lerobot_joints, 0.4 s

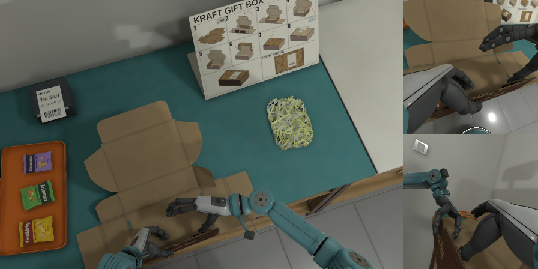R joints 26 32 -41 86 118 -43 -58, 433 -47 84, -12 73 -67, 57 61 55, 96, tips 12 -10 123, 21 106 124, 4 106 125. L joints 13 16 -31 107 31 -70 59, 397 23 33, -27 -66 -70, -91 -5 41, 39, tips 16 -21 124, 21 -72 124, 6 -79 124. Torso joints 330. Base. Camera 185 -13 1338, 36 -12 -93, -30 -95 0
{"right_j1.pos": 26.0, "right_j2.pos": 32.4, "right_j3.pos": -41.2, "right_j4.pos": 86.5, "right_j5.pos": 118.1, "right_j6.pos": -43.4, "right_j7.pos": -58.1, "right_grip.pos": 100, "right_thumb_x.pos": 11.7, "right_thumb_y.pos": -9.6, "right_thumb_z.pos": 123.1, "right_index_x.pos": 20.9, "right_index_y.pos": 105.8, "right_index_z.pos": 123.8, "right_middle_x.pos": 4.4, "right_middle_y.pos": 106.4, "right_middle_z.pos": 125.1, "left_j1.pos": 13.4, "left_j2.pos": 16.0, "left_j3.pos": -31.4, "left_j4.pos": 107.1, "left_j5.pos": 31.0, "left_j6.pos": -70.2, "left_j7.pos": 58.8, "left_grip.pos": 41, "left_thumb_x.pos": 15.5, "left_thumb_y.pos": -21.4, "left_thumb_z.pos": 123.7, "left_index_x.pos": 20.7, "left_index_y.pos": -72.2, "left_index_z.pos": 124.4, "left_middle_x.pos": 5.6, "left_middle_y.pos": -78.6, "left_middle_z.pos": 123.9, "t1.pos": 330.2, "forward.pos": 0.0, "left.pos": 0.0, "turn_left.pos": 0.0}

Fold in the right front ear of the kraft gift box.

{"right_j1.pos": 25.8, "right_j2.pos": 32.4, "right_j3.pos": -41.3, "right_j4.pos": 86.6, "right_j5.pos": 118.1, "right_j6.pos": -43.5, "right_j7.pos": -57.7, "right_grip.pos": 100, "right_thumb_x.pos": 18.1, "right_thumb_y.pos": -9.7, "right_thumb_z.pos": 121.8, "right_index_x.pos": 20.9, "right_index_y.pos": 105.9, "right_index_z.pos": 123.8, "right_middle_x.pos": 4.3, "right_middle_y.pos": 106.2, "right_middle_z.pos": 125.1, "left_j1.pos": 13.4, "left_j2.pos": 15.8, "left_j3.pos": -31.5, "left_j4.pos": 105.3, "left_j5.pos": 31.5, "left_j6.pos": -69.5, "left_j7.pos": 58.3, "left_grip.pos": 42, "left_thumb_x.pos": 15.3, "left_thumb_y.pos": -19.1, "left_thumb_z.pos": 123.9, "left_index_x.pos": 20.7, "left_index_y.pos": -72.9, "left_index_z.pos": 125.3, "left_middle_x.pos": 4.3, "left_middle_y.pos": -76.3, "left_middle_z.pos": 124.9, "t1.pos": 329.9, "forward.pos": 0.0, "left.pos": 0.0, "turn_left.pos": 0.0}
